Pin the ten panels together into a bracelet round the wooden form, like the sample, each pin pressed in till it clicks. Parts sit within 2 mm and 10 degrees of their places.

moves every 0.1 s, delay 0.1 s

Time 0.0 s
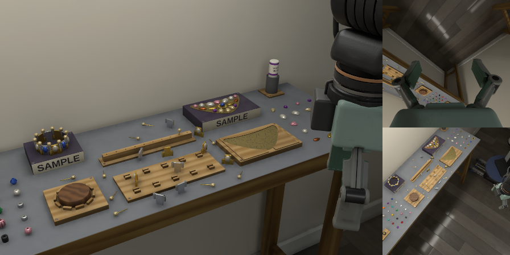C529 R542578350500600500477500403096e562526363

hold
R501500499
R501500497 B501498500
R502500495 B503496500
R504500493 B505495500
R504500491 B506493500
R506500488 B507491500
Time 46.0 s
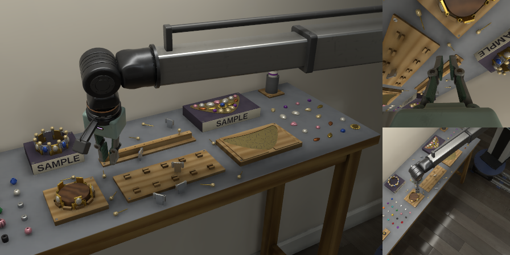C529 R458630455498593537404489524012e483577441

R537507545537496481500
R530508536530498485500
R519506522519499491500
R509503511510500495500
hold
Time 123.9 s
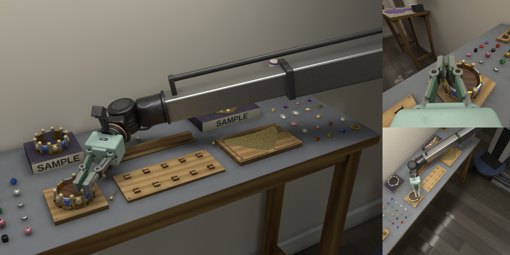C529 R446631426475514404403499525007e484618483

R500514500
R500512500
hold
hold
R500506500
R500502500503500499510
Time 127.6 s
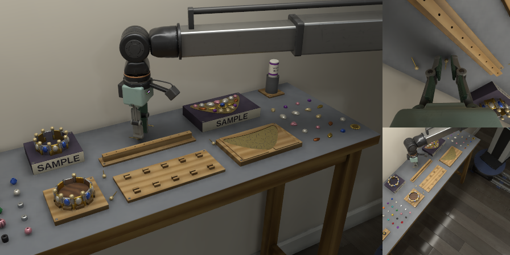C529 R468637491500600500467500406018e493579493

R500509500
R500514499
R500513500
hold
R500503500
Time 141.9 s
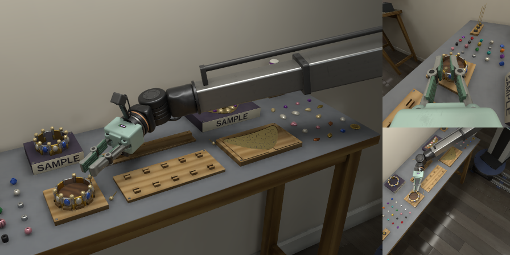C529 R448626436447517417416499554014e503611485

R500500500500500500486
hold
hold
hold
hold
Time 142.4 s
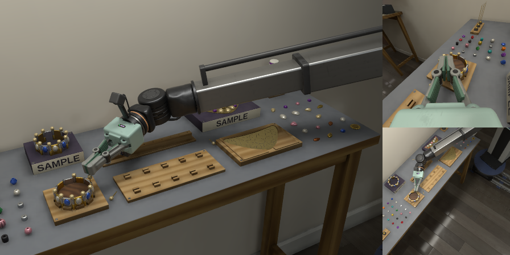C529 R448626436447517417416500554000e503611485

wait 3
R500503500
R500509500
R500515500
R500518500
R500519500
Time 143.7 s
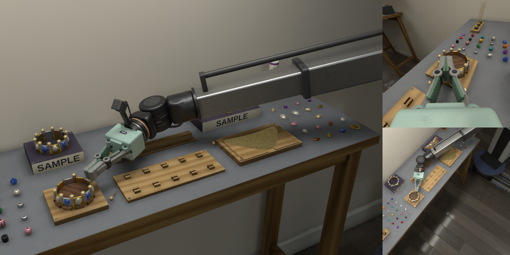C529 R448630436446515417416500554000e503616485

R511487498511489495500
R521491498519480493508
R527513498524475490500
R526533499525477488500
R519532499518484491500
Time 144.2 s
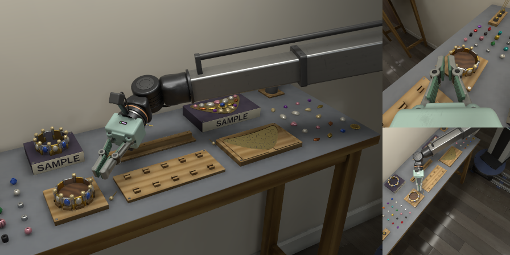C529 R456631435470541414405498532006e497604486

R510519500510491495500
hold
hold
hold
hold
hold
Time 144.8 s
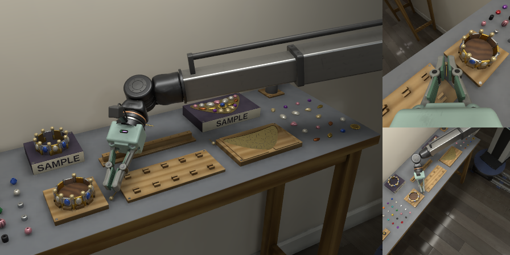C529 R458636435479550416403500524006e495604485

hold
R500503500501501500500
R500506499502501499500
R500510499502501499500
R500513499
R500511500
hold
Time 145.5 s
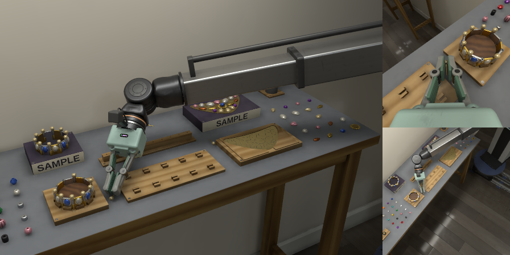C529 R458640435478552417403500525006e495606484

hold
R500500500500500500494
hold
hold
hold
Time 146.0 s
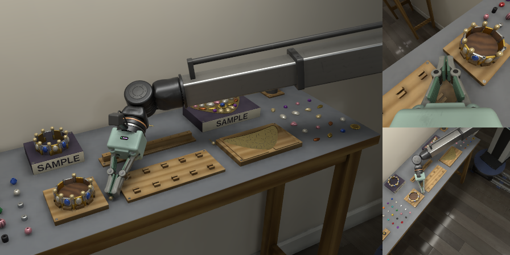C529 R458640435478552417403500525001e495607484

hold
hold
R508491505501505500500
R519482512501510500500
R538481525501520500500
R553487535500528500500
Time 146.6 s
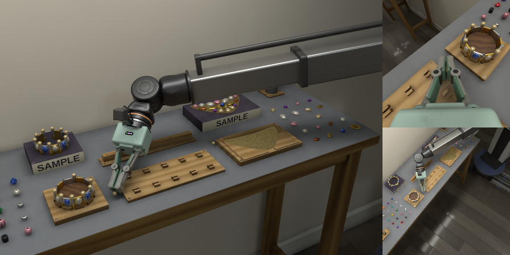C529 R463636438470553420406500535001e505602486

R563495542499534501500
R562500541498534501500
R545502530499524501500
hold
R506501505
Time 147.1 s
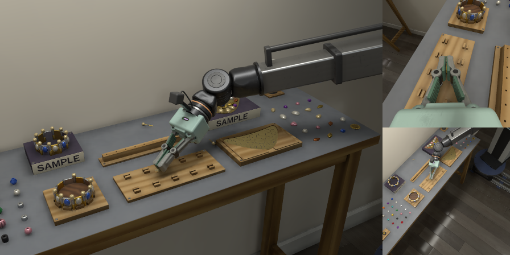C529 R485635452441551437427500568001e543602490

R500501501500501500500
R500500500
hold
R500501500
R500502500
R500504500
R500505500
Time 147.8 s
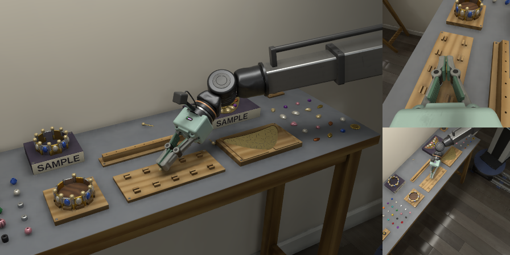C529 R485636453441551438428500569001e543602490

R500506500
R500506500
R500505500
hold
hold
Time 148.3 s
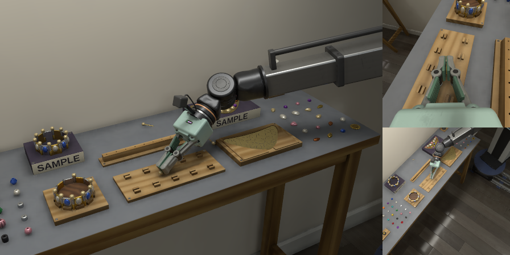C529 R485638453441551438428500569001e543604490

hold
R500501500500500500510
R500500500500500500503
hold
R500500500
hold
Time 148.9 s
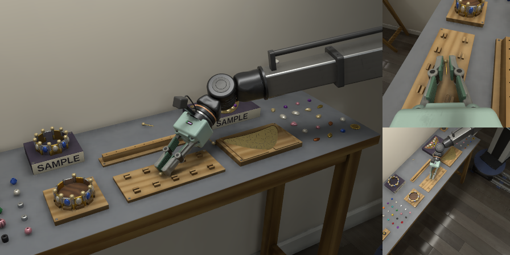C529 R485638453441551438428500569008e543604490

hold
hold
hold
R500493500502498498500
R499486499505495494500
R496485497513489485500
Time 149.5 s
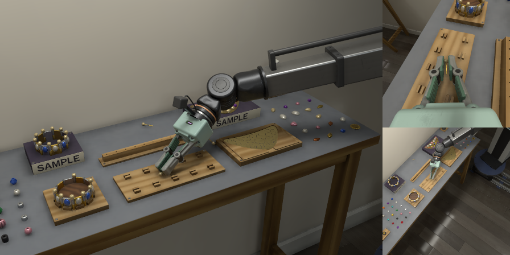C529 R485637452442552437427500568008e542602490

R494489495522485476510
R493494495530486470500
R493497495535491468500
R494498494539499469500
R494500494540505472500
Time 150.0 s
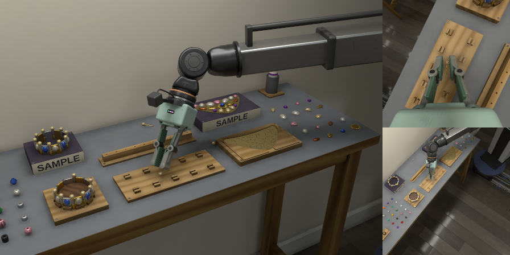C529 R483634450477587455417507556018e518581476

R495502494537508479500
R496504495530509485500
R498503496520506492500
R499502498510504496500
hold
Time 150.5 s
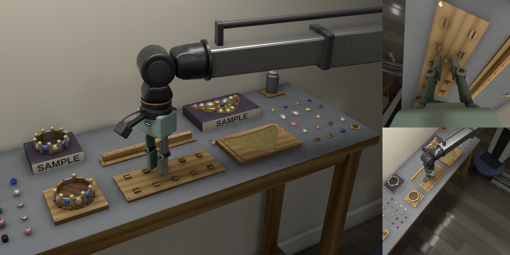C529 R481635448499600499425500566018e506577455

hold
hold
R500503499499499500500
R500507499499499501500
R500511499499499501500
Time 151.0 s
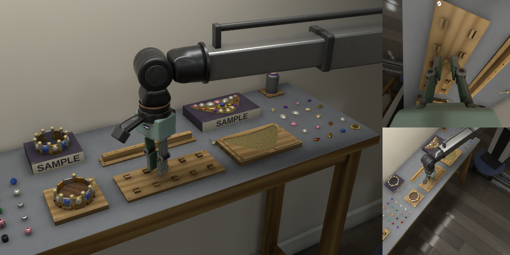C529 R481636448500600500425500566018e505578454

R500514500
R500511500
hold
hold
R500501500500500500482
hold
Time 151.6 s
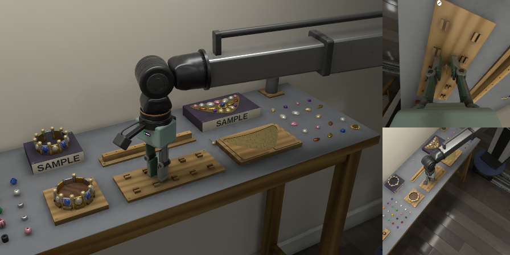C529 R481639448499600499425500566018e506581455

hold
hold
hold
hold
hold
hold
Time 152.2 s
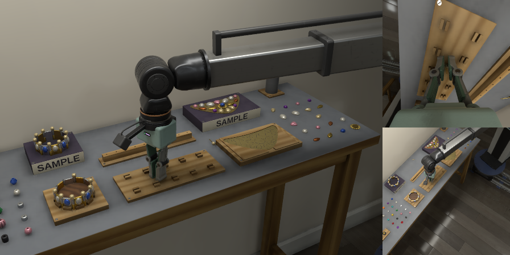C529 R481639448499600499425500566007e506581455

R499490500499499500500
R495480499495498500500
R481472495484492501500
R467471492471486503500
R454475489462482506500
R449478488457482510500
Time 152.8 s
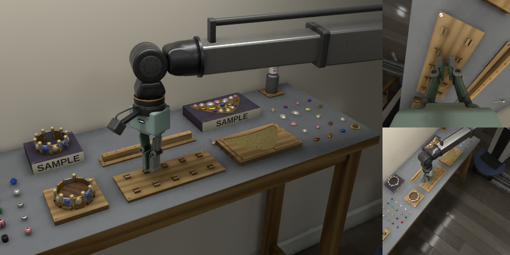C529 R474631446499598479418511556007e498575466

R448481486456485514500
R447484486455489518500
R446487485456495522500
R445490485457500525500
R444493483459506527500
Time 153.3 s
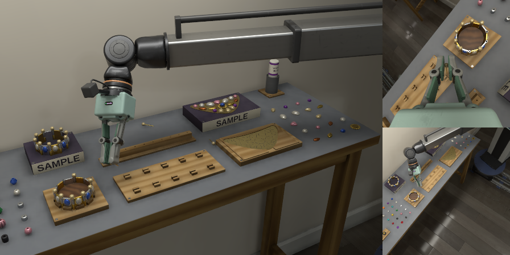C529 R452624440488565425406517530007e483587486

R445496483462510527500
R452503485468513523500
R462509489476513518500
R477510493485510511500
R489506496
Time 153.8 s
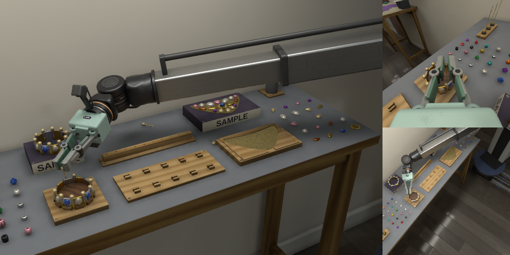C529 R432624434462516409408501538007e478612487

hold
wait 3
R500500500
hold
R500501499501500500500
R500503499
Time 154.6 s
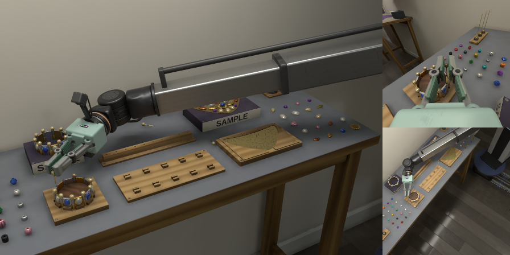C529 R430625433459512410409500541007e478613487

R500507499
R500510500
R500513500
R500511500
R500508500
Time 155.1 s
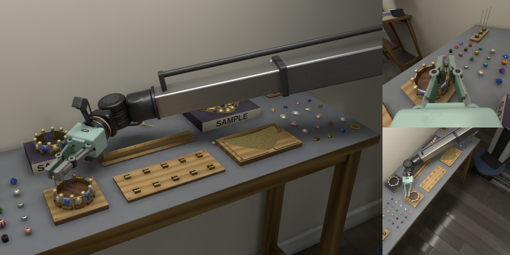C529 R431628433459512410409500541007e478616487

hold
hold
hold
R500500500500500500510
R500500500500500500506
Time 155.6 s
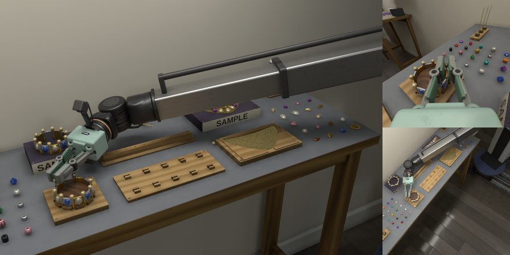C529 R431629433459512410409500541007e478617487

hold
hold
hold
R500495500
R500490500
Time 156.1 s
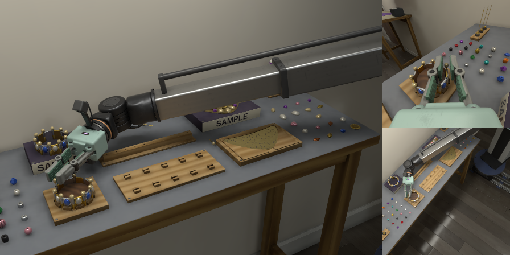C529 R431629433459512410409500541013e478617487

R500489499502499499500
R500493499505497498500
hold
hold
hold
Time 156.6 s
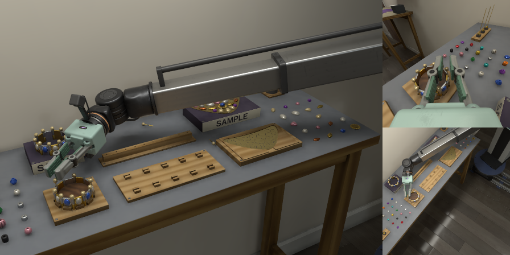C529 R431626433462517409408500539013e477612487

R500500501500500500487
hold
hold
hold
hold
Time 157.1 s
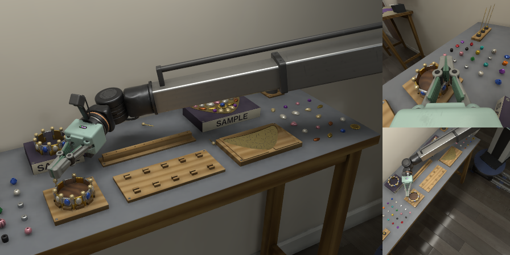C529 R431626433462517409408500539000e477612487

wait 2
R500505499
R500511500
R500517500
R500519500
R499519500
hold
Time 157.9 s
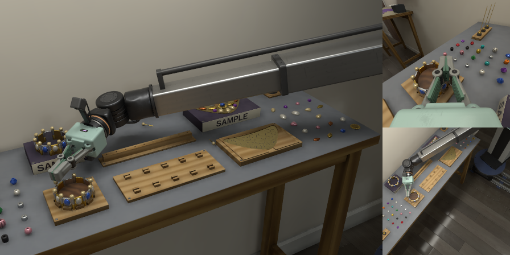C529 R431630433461516409408500539000e477616487

hold
hold
R499503500
R501496503503501498500
R509493520507506493500
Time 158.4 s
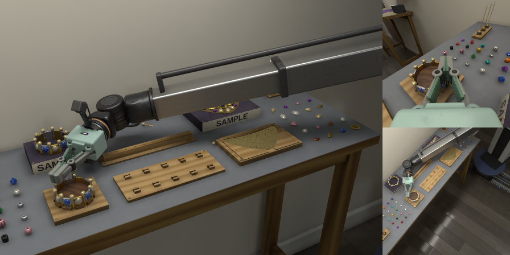C529 R431630433461516409408500539000e477616487

R520491541510512487500
R529494559513518483500
R533499568514522482518
R534504571514524484500
R535505572513526486500
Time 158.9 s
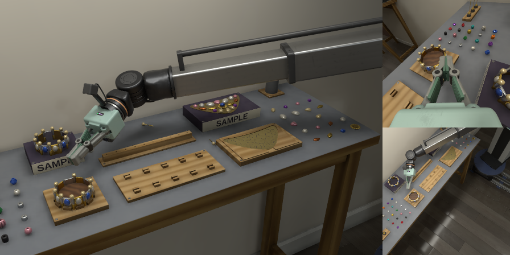C529 R440628453449538423419509558002e496602499

R535506572511527488500
R535507572510528490500
R535509571509528493500
R535509571509528496500
R535510571508528499500
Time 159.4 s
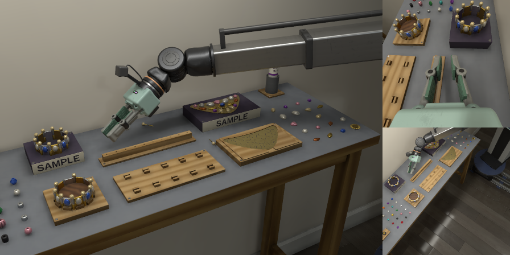C529 R455631483432557454449509586018e521595510

R533511569507526501500
R529511560505522503500
R523511547504517503500
R514508529502511502500
hold
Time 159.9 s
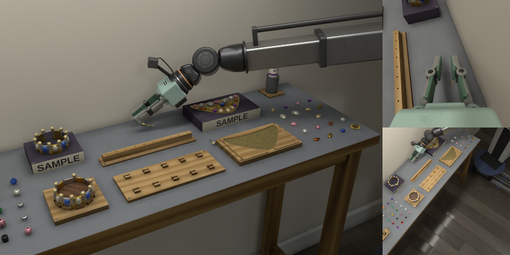C529 R467635509420558483480501598018e538599517

hold
hold
R500500500
hold
R500502500500502499500
R499505500500505497500
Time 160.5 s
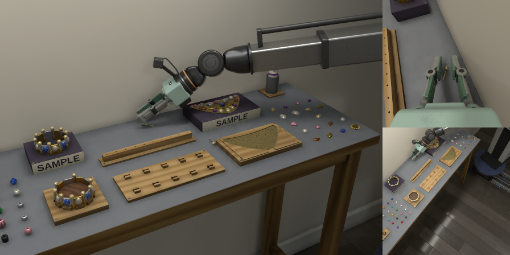C529 R468636511419558486483500599018e539599517

R499509500499506496500
R499513500
R500512501
R500508500500501500500
R500503500
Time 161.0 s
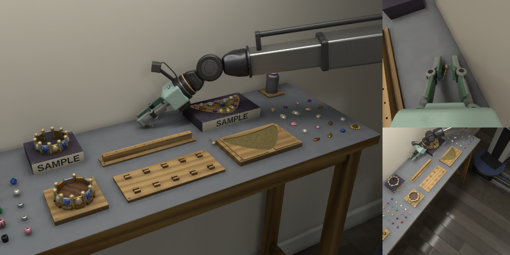C529 R468640511421560490488502599018e538601515

hold
hold
R500501500500500500482
hold
hold
hold
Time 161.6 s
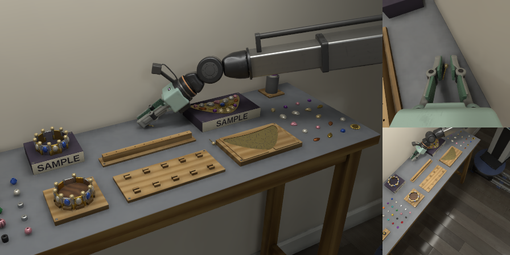C529 R468640511421560490489501599008e538602515

hold
hold
R504491495501495498500
R509484488501488497500
R517487478501477498500
R522496471500469500500
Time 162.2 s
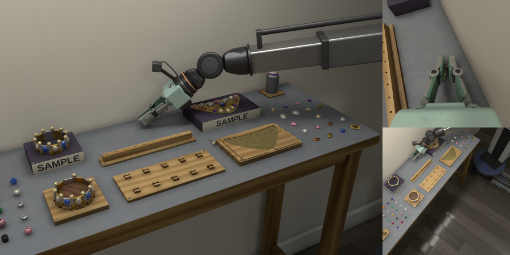C529 R471637508424562482478501597008e539598516

R518502476499473502500
R510502486499484502500
hold
hold
hold
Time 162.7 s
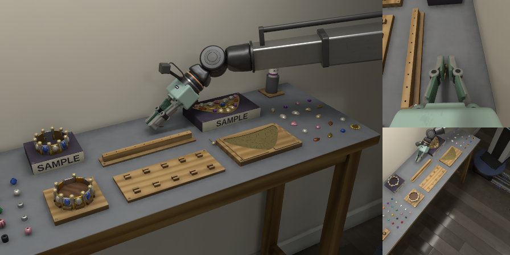C529 R475637501429561464455501589008e540599520

hold
R500502500
R500503500
R500505500
R500505500
R500506500
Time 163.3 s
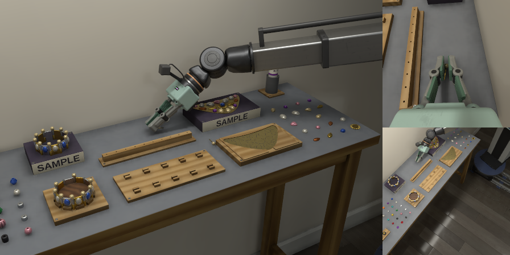C529 R475639501429561464455501590008e540600520

R500505500
R500504500
hold
hold
hold
R500500500500500500510
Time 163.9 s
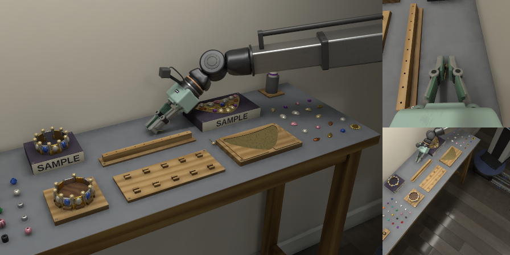C529 R475640501429561464456501590008e540601520

R500500500500500500507
hold
hold
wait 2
R499493499500499498500
R499486497501498494500
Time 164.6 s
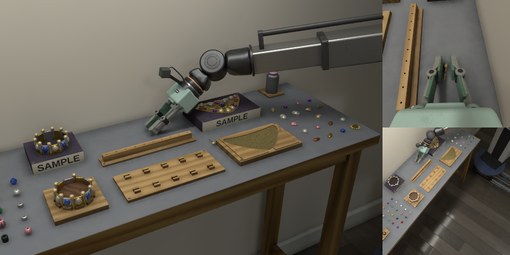C529 R475640501429561464455501590015e540601520

R496485494504495482500
R495489492507494470503
R494494494512497462500
R496497498515502459500
R497499502519508460500
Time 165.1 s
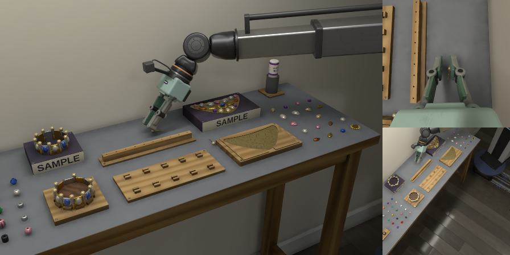C529 R474636499456584467452509587018e521585515

R497500504522512463500
R497503504521513469500
R498503504518512477500
R499504503512508486500
hold
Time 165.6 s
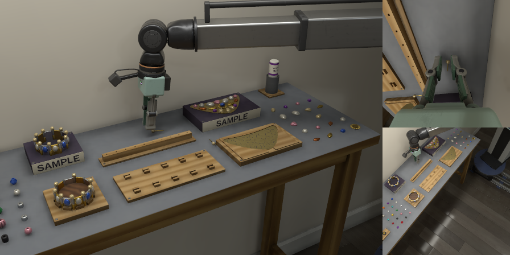C529 R473636500496600496470502595018e499579502

hold
hold
hold
R500503500500501499500
R500507500
R500512500
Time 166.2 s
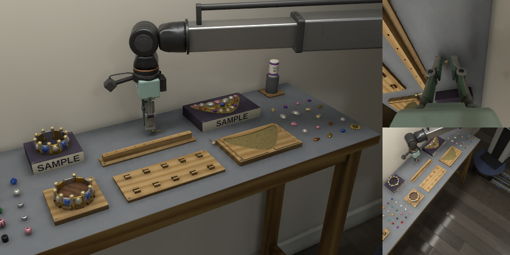C529 R473637501500600500472500596018e497580501

R500514500500500499500
R500511500
hold
hold
R500501500500500500482
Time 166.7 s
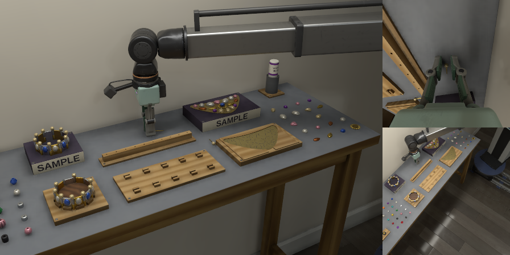C529 R473641501501600500472500596018e497583501

hold
hold
hold
hold
hold
R500490499
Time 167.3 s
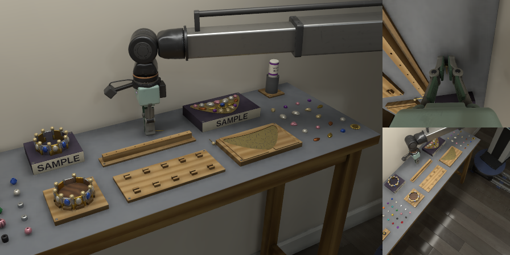C529 R473641501501600500472500596007e497583501

R499478496498499501500
R493461483492493504500
R487451468485487508500
R479453451478480513500
R475460440473477517500
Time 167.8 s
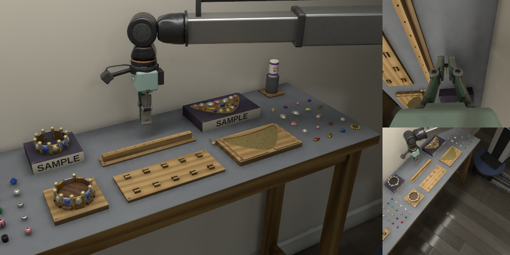C529 R469627492494599486460511591007e497570500

R471471433470477522500
R469477430469478526500
R467483429468481530500
R465488430468485534500
R462493434469490537500
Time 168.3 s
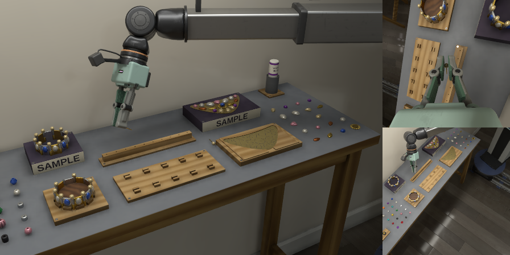C529 R456617462472576442428524565007e497573497

R460498438471496539500
R456504446473504541500
R455511455476512539500
R461521469481516532500
R470527481487516523500
